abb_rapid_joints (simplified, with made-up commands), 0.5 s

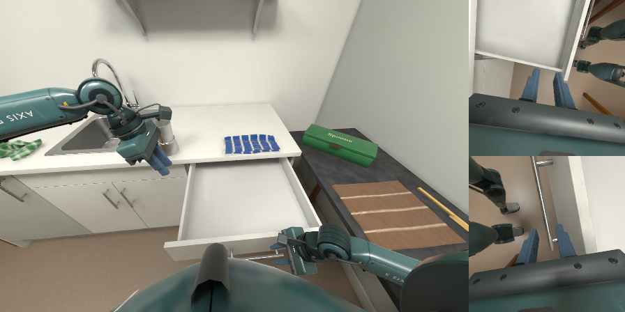R joints -4 59 -41 130 -136 55 -39, 267 -160 858, 18 43 -88, 98 -1 20, 30. L joints 101 50 -94 108 -73 77 -33, 437 151 1123, 1 -30 -96, -100 0 -1, 24. Torso joints 496. Base. Head -6 41. Camera 113 -9 1431, 75 -8 -66, -10 -99 0
T_ROB_R: MoveAbsJ [-4.3,58.6,-41.2,130.4,-136.5,55.0,-39.3], v10, fine, tool0;
T_ROB_R: g_MoveTo 29.7;
T_ROB_L: MoveAbsJ [100.9,50.5,-94.3,108.3,-73.1,77.0,-33.3], v10, fine, tool0;
T_ROB_L: g_MoveTo 24.1;
Set_torso [495.7];
Set_base [0.0,0.0,0.0];
Set_head [-5.8,41.3];

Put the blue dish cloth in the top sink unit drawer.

T_ROB_R: MoveAbsJ [14.8,58.3,-36.5,130.3,-112.8,77.3,-37.8], v200, fine, tool0;
Set_base [-0.1,0.1,0.0];
